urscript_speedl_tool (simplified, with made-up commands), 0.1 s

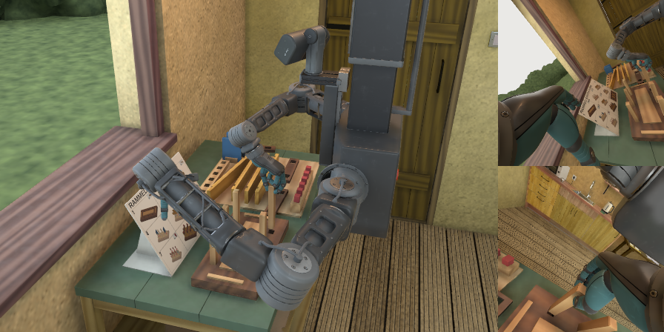R 86 886 1538, 0 100 1, 95 0 -30, 14, tips 14 30 124, 23 60 125, 5 59 125, -10 43 55. L -216 671 1111, -6 96 25, 22 26 -94, 96, tips 15 12 123, 21 -106 124, 4 -106 125, -13 -107 122. Base. Camera 1104, 0 46 89, 100 0 0

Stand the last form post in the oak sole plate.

right: speedl(in_tool([0.006, 0.007, 0.062, 0.05, -0.07, -0.18]), a=5)
right: rq_move(255)
right: set_thumb([0.000, 0.000, 0.000])
right: set_index([0.000, 0.000, 0.000])
right: set_middle([0.000, 0.000, 0.000])
right: set_ring([0.000, 0.000, 0.000])
left: speedl(in_tool([0.000, 0.000, 0.000, 0.00, 0.00, 0.00]), a=5)
left: rq_move(0)
left: set_thumb([0.000, 0.000, 0.000])
left: set_index([0.000, 0.000, 0.000])
left: set_middle([0.000, 0.000, 0.000])
left: set_ring([0.000, 0.000, 0.000])
set_base([0.000, 0.000, 0.00])
